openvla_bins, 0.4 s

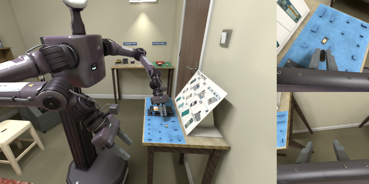R -38 196 455, 65 71 26, -10 42 -90, 50. L 160 143 841, 21 95 -23, -95 15 -28, 14. Base. Camera 535, -2 -91 -42

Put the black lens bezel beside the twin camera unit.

128 128 128 128 128 128 116 138 114 144 127 78 105 27 128 128 128
